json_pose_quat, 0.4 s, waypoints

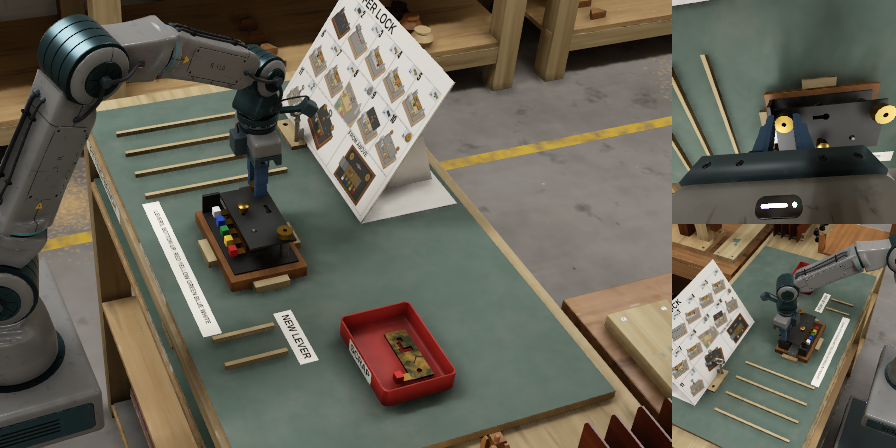R 517 101 976, 1 1 -100, -7 -100 -1, 24. Base. Camera -88 -1337 2104, 37 70 -61, 90 -43 6
{"arm": {"position": [0.517, 0.101, 0.976], "rotation": [0.004, -0.999, 0.033, -0.006], "gripper": 0.024}, "base": [0.000, 0.000, 0.000]}

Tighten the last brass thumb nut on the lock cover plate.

{"arm": {"rotation": [0.006, -0.919, 0.395, -0.005], "gripper": 0.016}}
